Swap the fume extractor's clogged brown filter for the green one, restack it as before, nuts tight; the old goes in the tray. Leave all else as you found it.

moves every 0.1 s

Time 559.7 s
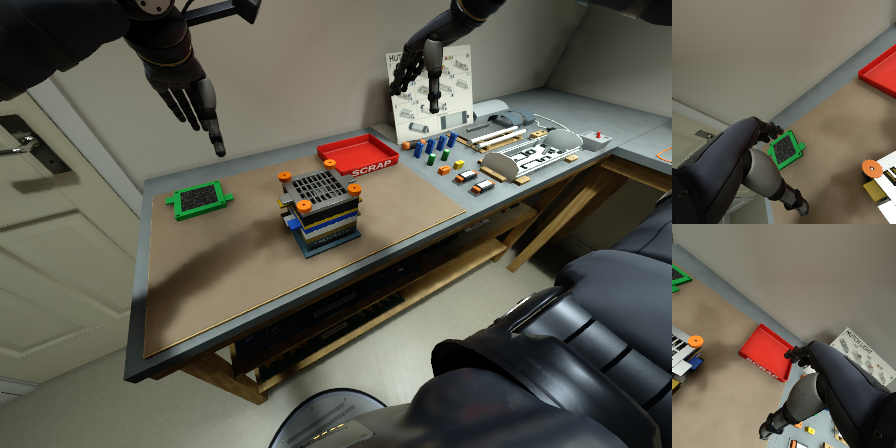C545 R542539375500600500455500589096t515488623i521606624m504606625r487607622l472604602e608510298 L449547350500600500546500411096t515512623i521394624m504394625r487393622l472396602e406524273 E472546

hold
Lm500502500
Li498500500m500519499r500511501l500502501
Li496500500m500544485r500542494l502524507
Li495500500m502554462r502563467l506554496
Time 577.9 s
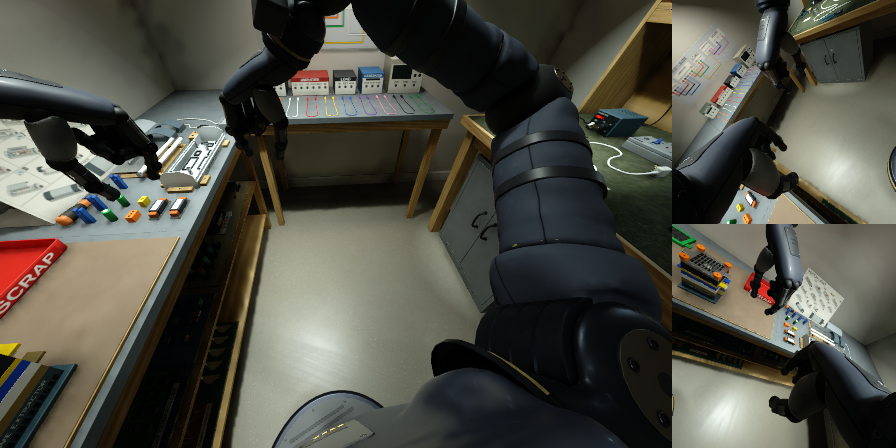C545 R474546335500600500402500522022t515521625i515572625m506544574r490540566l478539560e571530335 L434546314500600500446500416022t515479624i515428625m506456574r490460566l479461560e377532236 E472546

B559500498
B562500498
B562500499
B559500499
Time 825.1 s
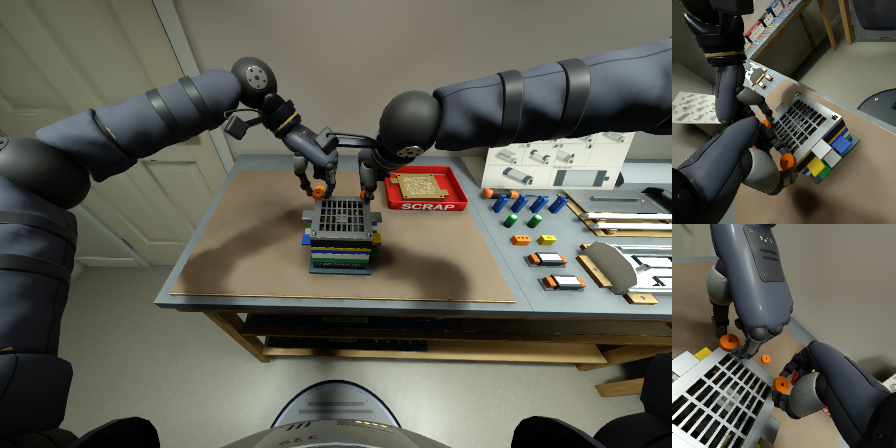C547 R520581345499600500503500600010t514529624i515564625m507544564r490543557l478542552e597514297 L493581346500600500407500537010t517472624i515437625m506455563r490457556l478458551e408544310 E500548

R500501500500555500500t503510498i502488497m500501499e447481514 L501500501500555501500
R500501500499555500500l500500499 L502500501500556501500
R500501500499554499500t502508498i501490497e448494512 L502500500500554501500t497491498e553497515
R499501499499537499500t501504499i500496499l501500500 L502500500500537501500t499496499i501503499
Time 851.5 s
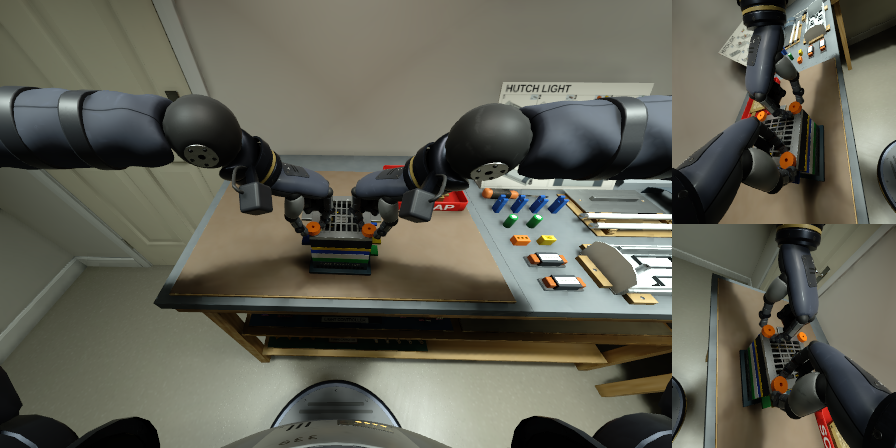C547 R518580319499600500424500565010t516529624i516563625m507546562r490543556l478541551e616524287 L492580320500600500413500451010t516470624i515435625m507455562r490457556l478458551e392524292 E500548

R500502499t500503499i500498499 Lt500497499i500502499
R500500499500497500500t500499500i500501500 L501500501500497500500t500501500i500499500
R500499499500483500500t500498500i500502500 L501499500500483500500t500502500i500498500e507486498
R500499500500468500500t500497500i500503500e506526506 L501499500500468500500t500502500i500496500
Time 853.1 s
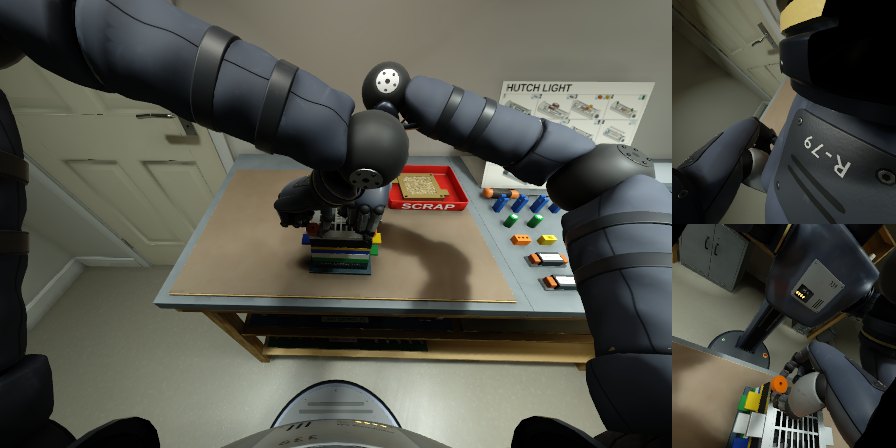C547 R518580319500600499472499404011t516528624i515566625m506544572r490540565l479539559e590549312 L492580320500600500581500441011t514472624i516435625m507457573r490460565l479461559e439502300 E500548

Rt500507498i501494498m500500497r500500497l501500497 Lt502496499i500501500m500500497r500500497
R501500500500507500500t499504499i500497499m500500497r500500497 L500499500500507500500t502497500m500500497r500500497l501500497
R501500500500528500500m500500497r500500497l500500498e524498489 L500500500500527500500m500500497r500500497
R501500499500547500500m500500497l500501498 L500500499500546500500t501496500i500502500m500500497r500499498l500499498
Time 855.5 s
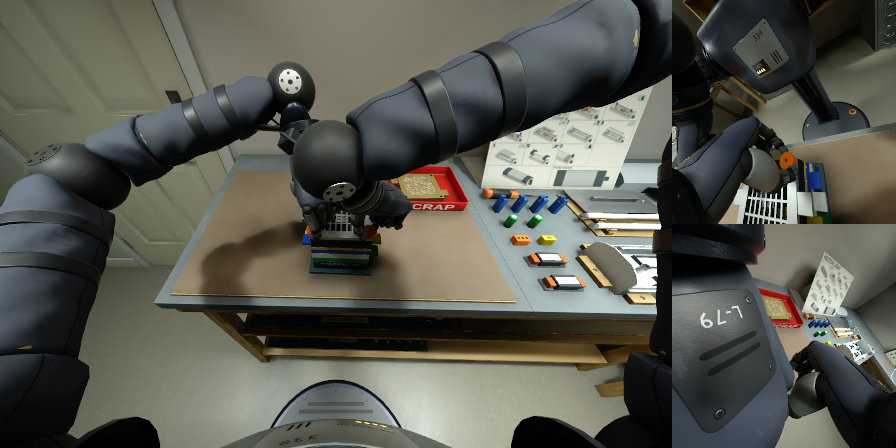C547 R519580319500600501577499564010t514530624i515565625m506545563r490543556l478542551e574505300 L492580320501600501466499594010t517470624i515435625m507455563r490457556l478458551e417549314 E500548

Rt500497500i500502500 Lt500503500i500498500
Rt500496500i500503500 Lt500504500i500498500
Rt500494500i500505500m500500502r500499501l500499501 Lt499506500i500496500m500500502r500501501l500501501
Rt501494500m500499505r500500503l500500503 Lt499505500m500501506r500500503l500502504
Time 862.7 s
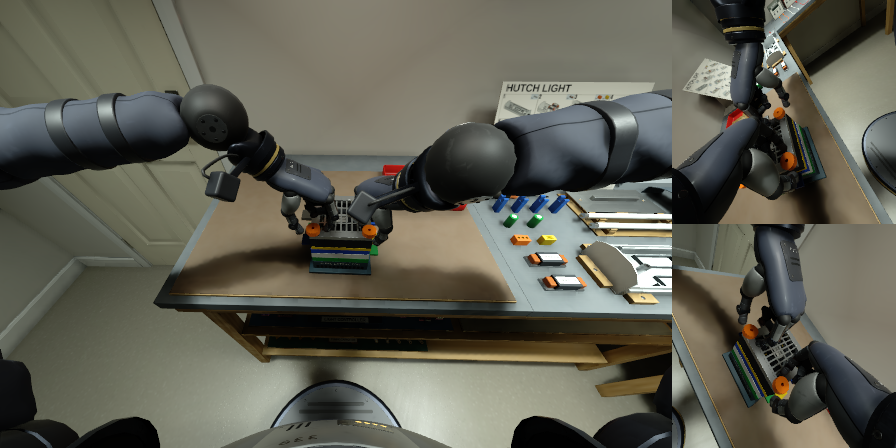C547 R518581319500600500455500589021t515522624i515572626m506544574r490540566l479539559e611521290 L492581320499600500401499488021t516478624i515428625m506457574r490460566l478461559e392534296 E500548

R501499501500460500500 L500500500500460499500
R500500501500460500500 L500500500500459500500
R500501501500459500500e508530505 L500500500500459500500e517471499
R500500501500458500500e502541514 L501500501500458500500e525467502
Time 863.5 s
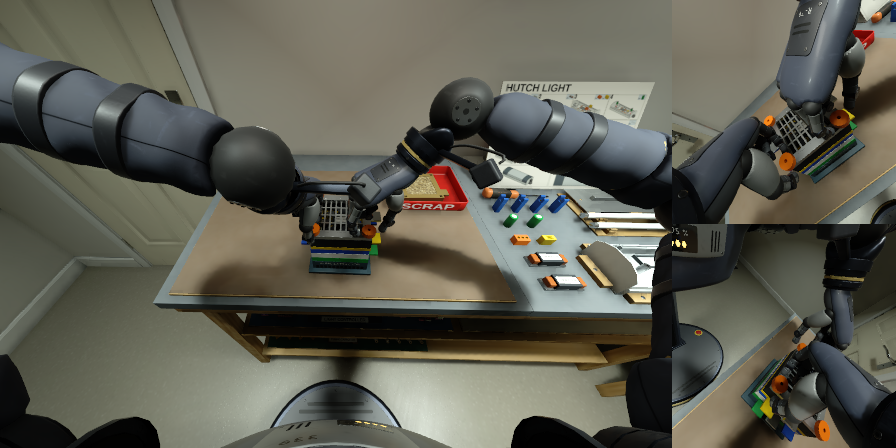C547 R518581319500600499404500471021t515522624i515572626m506544574r490540566l479539559e611546299 L492581320500600500494500400021t516478624i515428625m506457574r490460566l478461559e413508297 E500548

R499500500500445500500i499499500 L500500500500445500500e559479508
R499501500500445500500t500508501i500490500 L500500500499445500500t499492500i499508500
R499501500501446500500t500501500i500497499e456502524 L500500499499445500500t499489500i500511500
R499500500501460500500t501507499i501493498m500500499r500500499l500500499 L501500499499459501500t500499500i500501500
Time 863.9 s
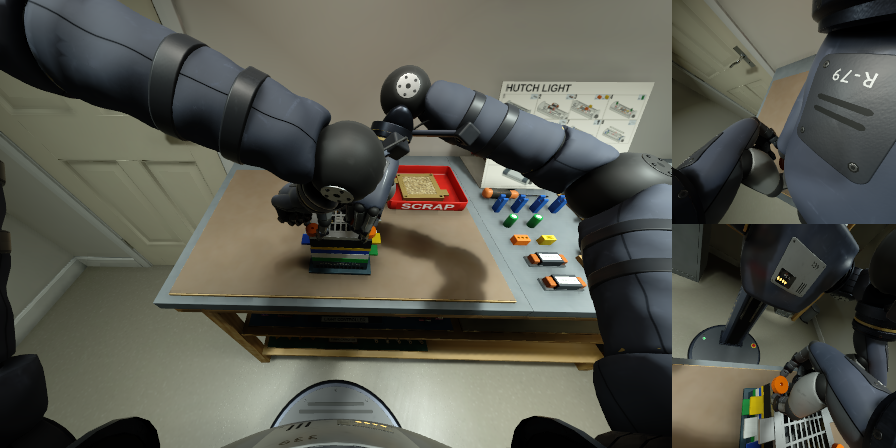C547 R518581319499600499457499410014t515526625i515567626m506544574r490540566l479539559e594550311 L492581320501600500570500429012t515473624i515434625m507457574r490460566l478461559e435502300 E500548

R500499500500482499500t500505500i500495500m500500501r500500501l500501500 L501500499500482501500t501496499i501503499m500500499r500500499l501500499
Rt500503501i499498501m500500501l500500501 L500500499500496500500t501492498i501508497m500500497r500500497l501500497
Rt500499500i500501500r500500501l500500501 Lt501489498i501512497
Rt501504498i501496498m500500498r500500498l500500499 Lm500500497r500500497l501500497
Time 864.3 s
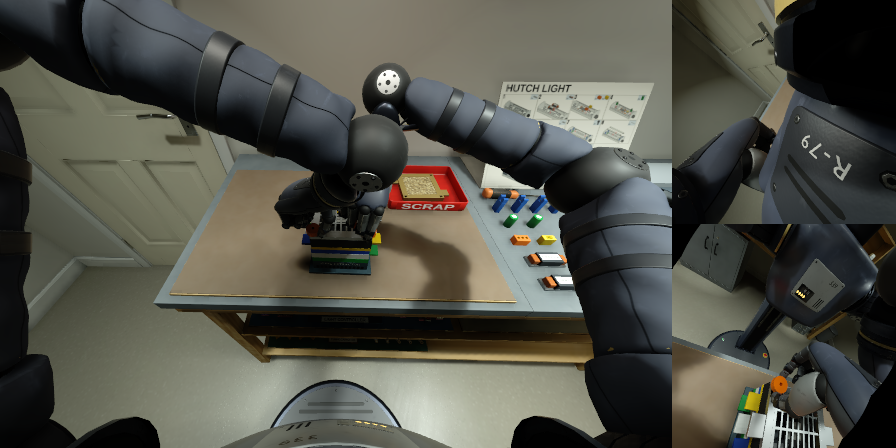C547 R518580319500600499472499404012t515527625i515566626m506544575r490540567l478539560e590550313 L492581320500600501581500441010t515471624i515435625m507457571r490460563l479461557e439502301 E500548

R500501500501514500500t501509497i502492497m500500497r500500497l501500497 L500500499499515500500m500500497r500500497
R500501499501536500500i501491497m500500497r500500497e531498485 L500500499499537500500m500500497l500499498e473500496
R501500499500551500500t501509498i501490498m500500497r500500497l501501497 L500500499500550500500m500500497r500500497l500500498
R501499500500555500500m500500497r500500497 L500500499500554500500t499490497m500500497l500500498
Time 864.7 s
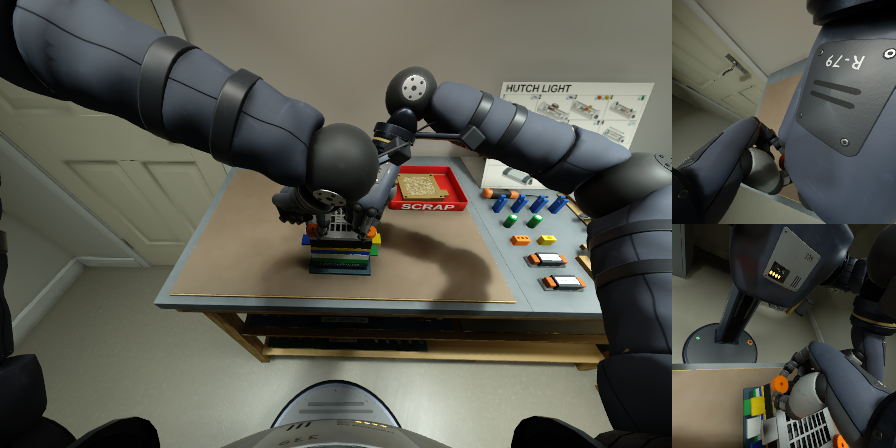C547 R518581319500600500432500426010t513529624i516564624m506544571r490540563l479539557e600550307 L492581320500600500546500411010t517471624i515436625m507457568r491460560l479460554e429503299 E500548

R500499500500555500500t503509498m500500497r500500497l501500498e541491471 L500500499500556500500t498490497m500500497r500499497l500499498e443519491
R500500500500556501500m500500497r500500497l500500498 L499500499500556499500
R500500500500553501500m500500497l500500498e529482472 L499500499500552499500m500499498l500499499e445529488
R500500500500548501500t503509498m500500497r500501497l500500498e519476477 L499500500501548500500m500499498r499499499l500499499
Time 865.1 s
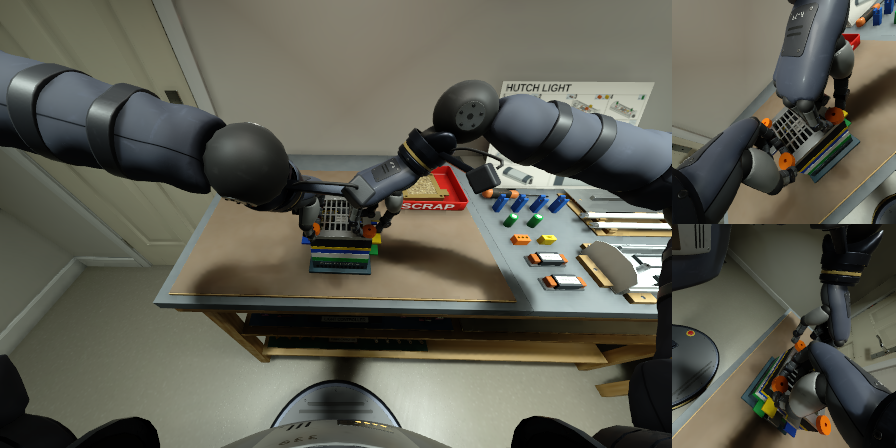C547 R518581319500600499400500499010t514529624i516564625m506544567r490540560l479540554e615544295 L492581320500600499467499406010t517471624i515436625m507456565r491459557l479459552e405513296 E500548

R500500500501545501500 L499500500501545500500
R500500499501542501500t503509498m500500497l500501498 L499500501500542499500
R500500500500540500500r499501498e497480497 L499500501499540499500m500499499r500499499
R499500500499539500500 L500500502500540499500
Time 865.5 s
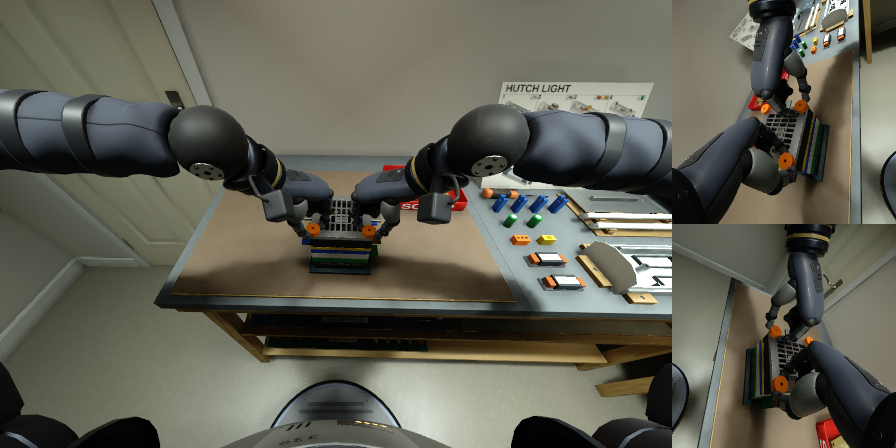C547 R519581319500600500419500559010t514529624i516564625m506544564r490541557l479541552e617535290 L492581320499600500417499444010t516471624i515436625m507455563r490458557l478459551e393524293 E500548

R499500499500541500500t503507499i500493498m500501499r499501499l500501499e482472507 L500500502500541499500e493542512
R499500500500542500500t503509498i501492497r500502499 L500500502500542499500e501554520
R499500500499545500500i501491497e464469516 L499500502499546499500
R499501500499549500500t503511497i501489497 L500500502499550500500t497490497
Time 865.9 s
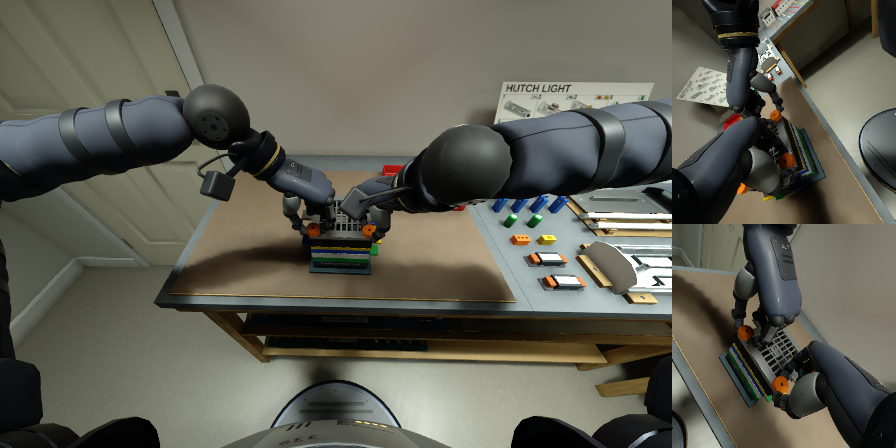C547 R519581319500600500471500596010t514529624i515564625m506545563r490543556l478542551e607523295 L492581320499600500400499505011t517471624i515436625m507455562r490457556l478459551e394542300 E500548

R499501500500553500500e445470520 L500500502500553500500
R499500500500555500500 L500500502500554499500
R499501500499555499500e443479513 L501500502500555499500
R499501499499554499500t504510498i502490497e443468499 L502501502500555500500t496491498i502509498e546502523
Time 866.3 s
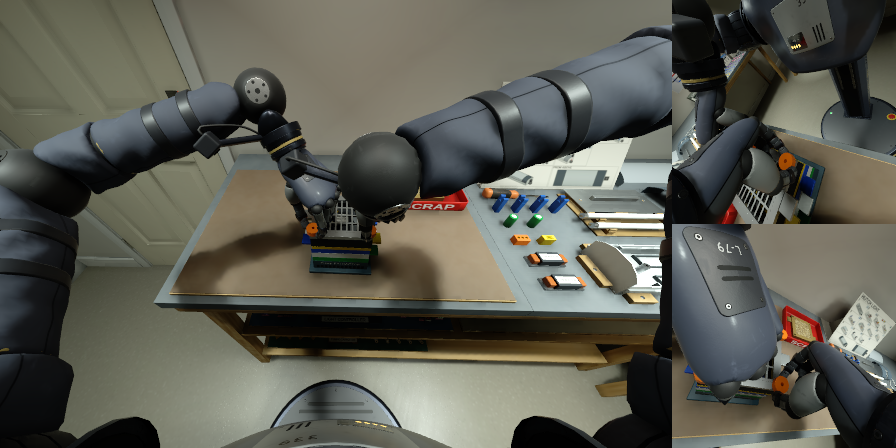C547 R519581319499600501549500587010t514530624i515564625m506545563r490543556l478542551e584512302 L492581320500600501434500576011t517471624i515436625m507455562r490457556l478459551e408548311 E500548

R499500499499541499500t502505499i501495499e457468490 L502500502499541500500t498496499i501504499
R499500499499519500500t500499500i500501500 L502499501499519500500t500501500i499500500
Rt500498500i500501500 Lt500502500i499499500
Rt500497500i500502500 Lt500503500i500498500
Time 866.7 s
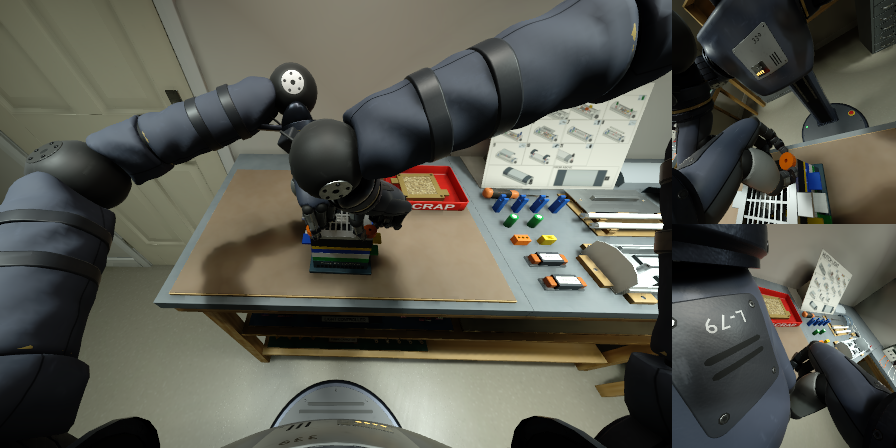C547 R518580319500600501577500564012t514529624i515567625m506545563r490543556l478542551e573504300 L492580320500600500466500594013t517473624i515434625m507455562r490457556l478459551e418548314 E500548

Rt500496500i500503500 Lt499504500i500497500
Rt501494500i500505500m500499503r500498502l500499502 Lt499505500i500495500m500501503r500501502l500501501
R500500500m500499506r500499504l500499503 Lt499504500m500502507r500501504l500501503
Rm500500506r500497504l501498506 Lt499502500i500497500m500502507r500503505l501503504
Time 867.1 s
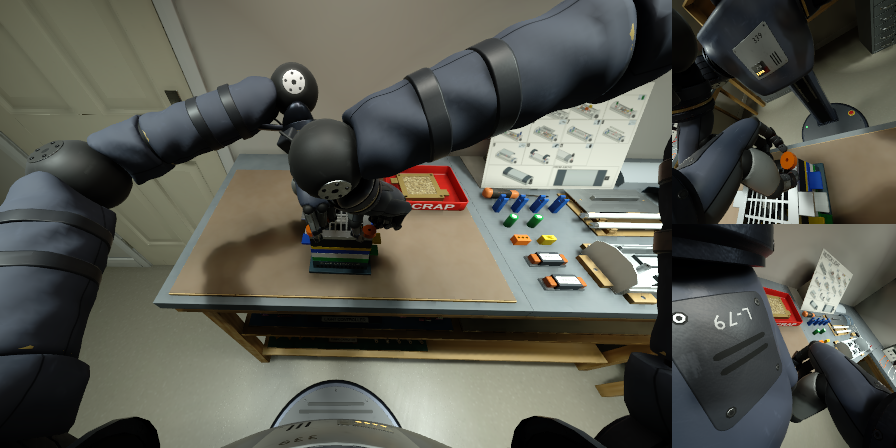C547 R518580319500600500577500564018t514524624i515570625m506544565r490542557l478541552e573504300 L492580320500600500466500594019t517477624i515430625m507455564r490458557l478459552e418548314 E500548

Rm500500506r500499506l500500504 Lt499501500m499501507r500501506l501501505
Rm500500505r500499503l500500502 Lm499500505
R500500499500486500500m500500502r500500502l500500502 L500500500500486500500m500500502r500499503l500500503
R500500500500464500500m500500502r500500502e528503495 L500500500501463500500m500499502r500500502e469496486
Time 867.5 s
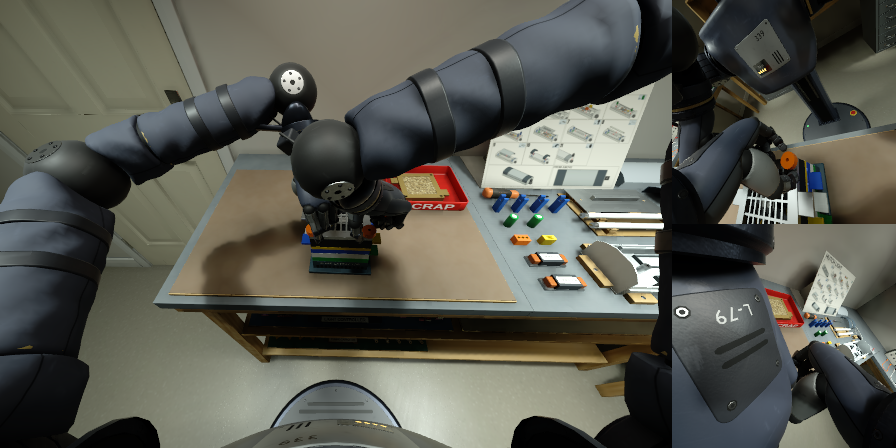C547 R518581319500600500571500570021t515522624i515572625m506544572r490540563l478540557e575504299 L492581320500600500459500591021t516478624i515428625m506457573r490459564l479461558e416548314 E500548

R500499500501450500500 L499500499500449500500r500500502l500500502
R500499499501446500500m500500502r500500502l501500501 L500499499500446500500e457491475
R501500499500446500500r500500502 L500500499500446500500
R502500500500447500500l500500501e557528483 L500500500500447500500e467482473
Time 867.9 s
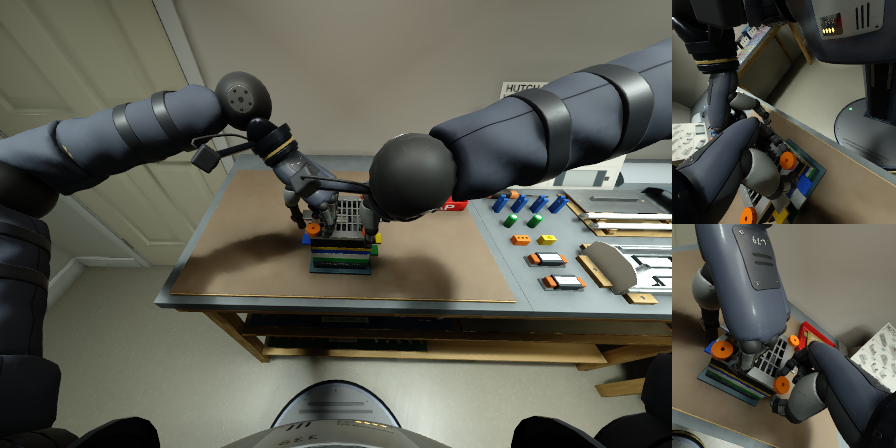C547 R518581319500600500501500600021t515522624i515572625m506544574r490540565l479540558e596511296 L492581320499600500406499535021t516478624i515428625m506456574r490459566l479461559e398544304 E500548

R501500500501450500500l500499501 L501500500500450499500e476473475
R500499500501454501500 L500499499500454499500
R500499500500457501500 L500499499500457499500
R501500501499459500500t500499500 L500500500500458500500
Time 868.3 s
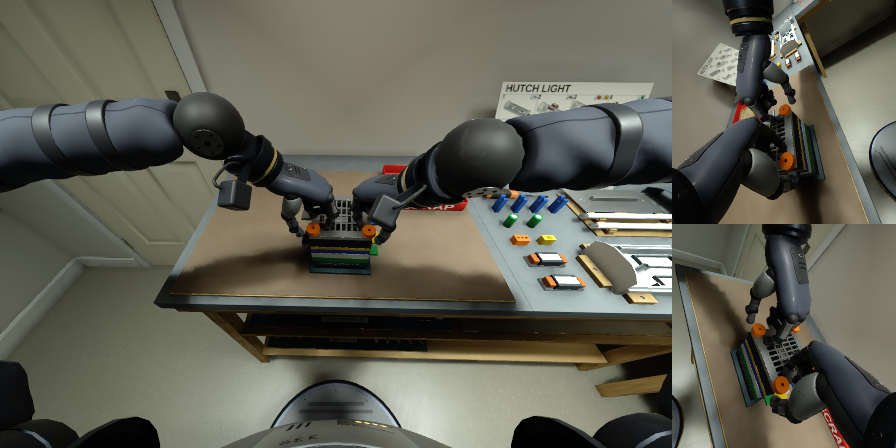C547 R518581319500600500435500576021t515522624i515572625m506544574r490540566l478539559e614523289 L492581320500600500406500465021t516478624i515428625m506456574r490459566l479461559e391533295 E500548

R501501501500460500500 L500500501500459500500e509473497
R500500501500459501500e508534507 L500499500500459500500e517469500
R500499501500457500500e501547517 L500499500500457500500e526467504
R501501501500455500500e491551523 L501500501500454500500
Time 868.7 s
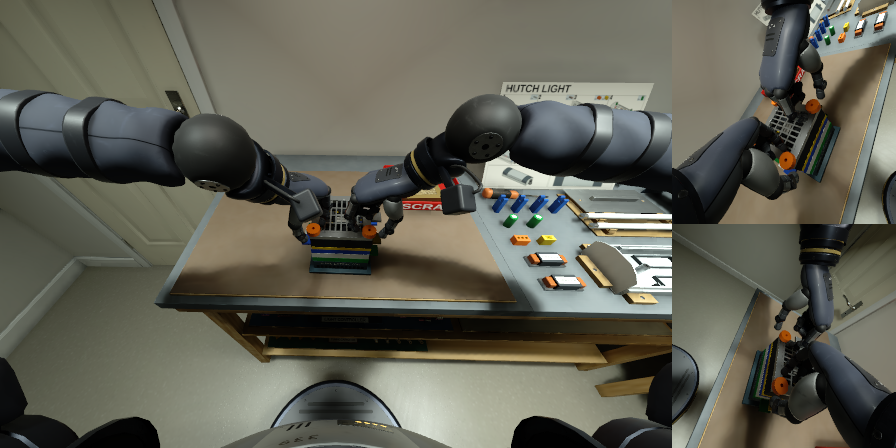C547 R518581319500600500403500523021t515521624i515572625m506544574r490540566l479539559e618538292 L492581320500600500445500417021t516478624i515428625m506456574r490459566l479461559e398520295 E500548

R501501501500451500500 L501500501500451500500
R500501501500447500500 L500500500500447500500e554471514
R499500500500445500500 L500500500500445500500
R499501499500445500500t501502500i500498500 L500500500500445500500t499499500i500503500e558481509
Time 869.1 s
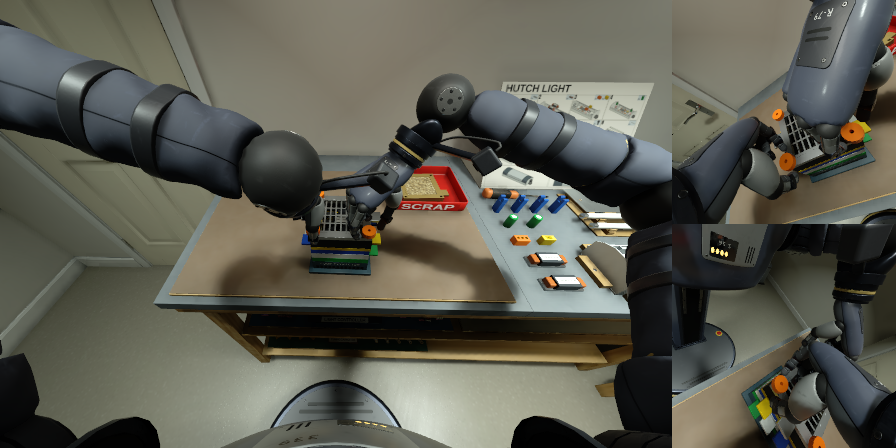C547 R518581319500600499415500448021t515521624i515572625m506544574r490540566l479539559e607550303 L492581320501600500519500402021t516478624i515428625m506456574r490459566l479461559e419509300 E500548

R499501500501446500500t500510500i500490500 L500500499499445501500t499490500i500511500
R499500500501447500500t500511500i500489500 L500500499499446501500t500498500i500503499
R499500500500464500500t500502500i500497500 L501500499500463500500i500502500
R499500500500486499500t501505499i501495498m500500498r500500498l500500498 L501500499500486500500t500497500i500505500
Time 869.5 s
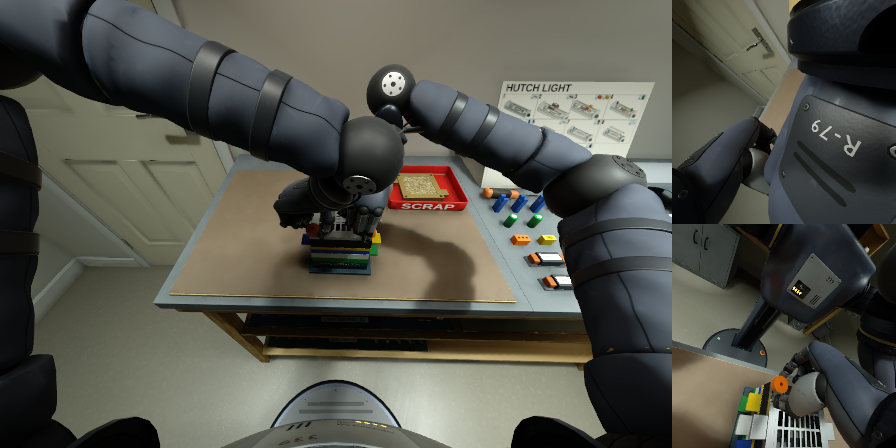C547 R518581319499600499469499405011t515528624i515565626m506544574r490540566l479539559e590552312 L492581320500600501579500439015t515475624i515433625m506456574r490459566l479461559e437505303 E500548

R500500499501497499500t501509497i502491496m500500497r500500497l501500497 Lt500497500i500504500
Ri501491497m500500497r500500497 L500500499t500496500i500505500
R501500500500502500500t501510498i501491498m500500497r500500497l501501497 L500500499499501500500t500499500i500503499
R501500500500519500500t501510498m500500497r500500497e516497493 L500500499499518500500t500495499i501508498m500500499r500500499l500500499e488498497
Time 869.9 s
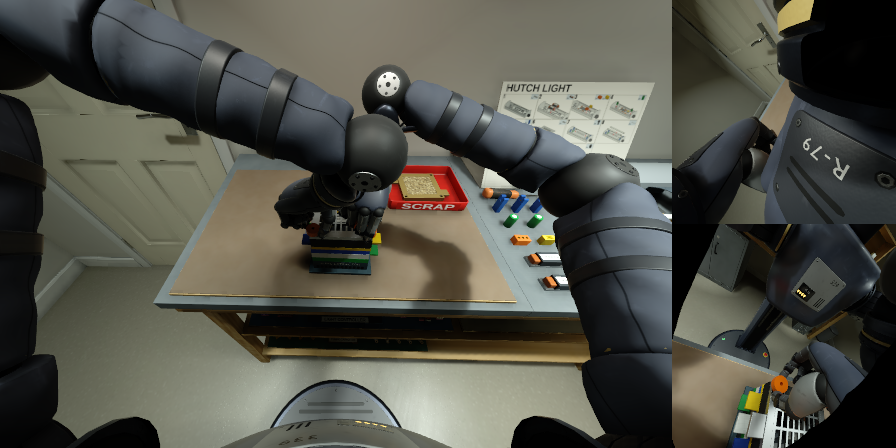C547 R518581319500600499471499404010t515529624i515564625m507544571r490540562l479539556e590552313 L492581320500600500580500440012t515473624i515435626m506456574r490459566l479461559e438506303 E500548

R501500500500541499500m500500497r500500497l500501498 L500500499500541500500t501491498i502511497m500500497r500500497l501500497
R501500499500552499500m500500497r500500497l500500498 L501500499500552500500t501489497i502513496
R500500499500555500500e544494473 L501500499500554500500m500500497r500500497l501499497e449513493
R500500500500555501500m500500497r500501497l500501498 L501500500500555499500t500490497m500500497r500500497
